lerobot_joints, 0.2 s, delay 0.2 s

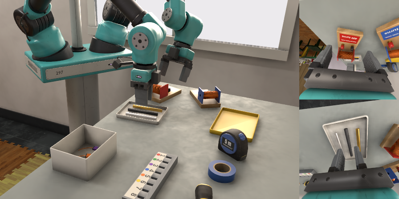R joints -16 56 83 -26 50 -3, 719 -85 58, 0 0 -100, -60 80 0, 29. L joints -10 43 104 9 26 -73, 619 106 70, 12 -42 -90, 97 26 0, 86. Camera 1464 -579 450, -75 52 -41, 56 83 3
{"right_j1.pos": -15.7, "right_j2.pos": 56.3, "right_j3.pos": 82.9, "right_j4.pos": -26.0, "right_j5.pos": 49.7, "right_j6.pos": -2.7, "right_grip.pos": 31, "left_j1.pos": -10.3, "left_j2.pos": 42.8, "left_j3.pos": 104.4, "left_j4.pos": 8.6, "left_j5.pos": 25.6, "left_j6.pos": -73.4, "left_grip.pos": 91}

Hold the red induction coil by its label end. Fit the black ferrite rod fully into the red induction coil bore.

{"right_j1.pos": -14.7, "right_j2.pos": 58.9, "right_j3.pos": 83.4, "right_j4.pos": -27.5, "right_j5.pos": 46.7, "right_j6.pos": -1.6, "right_grip.pos": 22, "left_j1.pos": -9.1, "left_j2.pos": 45.7, "left_j3.pos": 105.1, "left_j4.pos": 10.1, "left_j5.pos": 21.9, "left_j6.pos": -75.8, "left_grip.pos": 91}
